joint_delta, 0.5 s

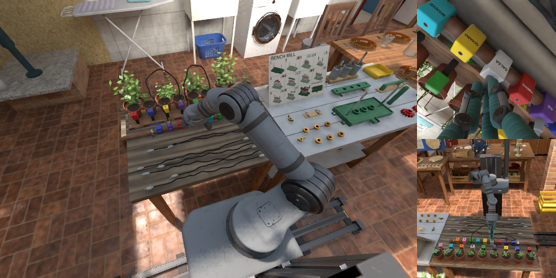R joints 77 -105 58 85 -101 20 28, 675 51 80, 67 2 -75, -74 10 -66, 10. Torso joints 765. Base. Head -17 54. Camera 10 147 789, 56 -17 -81, -29 -96 0

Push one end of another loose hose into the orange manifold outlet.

R516476446553513504492517 B500500500
